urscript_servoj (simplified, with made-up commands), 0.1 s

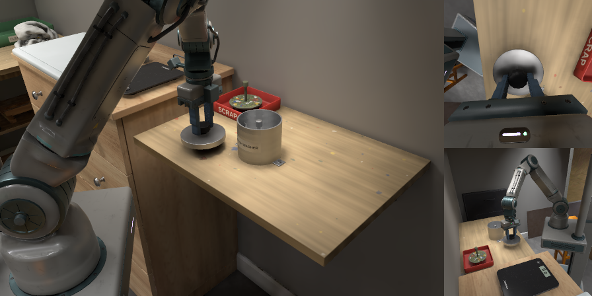R joints 0 36 65 113 -39 57 -51, 348 341 60, -1 0 -100, 70 71 -1, 38. Torso joints 483. Base. Camera 316 -531 525, 8 85 -52, 99 -12 -5
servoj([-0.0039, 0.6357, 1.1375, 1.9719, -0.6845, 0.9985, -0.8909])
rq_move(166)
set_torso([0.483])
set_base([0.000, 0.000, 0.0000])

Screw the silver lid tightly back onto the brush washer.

servoj([0.1151, 0.6600, 1.3201, 1.9001, -0.6891, 1.1603, -1.3020])
rq_move(255)
set_base([0.000, 0.000, -0.0004])
